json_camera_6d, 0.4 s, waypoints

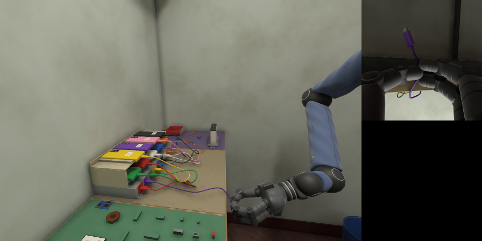R 177 304 610, -93 35 8, 0 22 -97, 0, tips 0 -9 160, 15 5 161, -15 5 161. Base. Camera 1200, -5 -97 -23
{"arm": {"position": [0.177, 0.304, 0.610], "rotation": [0.360, 0.909, 0.209, 0.005, 0.222, -0.975], "gripper": 0.000, "thumb": [0.000, -0.009, 0.160], "index": [0.015, 0.005, 0.161], "middle": [-0.015, 0.005, 0.161]}, "base": [0.000, 0.000, 0.000]}

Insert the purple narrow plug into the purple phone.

{"arm": {"position": [0.177, 0.163, 0.594], "rotation": [0.694, 0.665, 0.276, 0.149, 0.243, -0.959], "gripper": 0.000, "thumb": [0.000, -0.001, 0.154], "index": [0.015, -0.002, 0.157], "middle": [-0.015, -0.003, 0.156]}, "base": [0.000, 0.000, 0.000]}
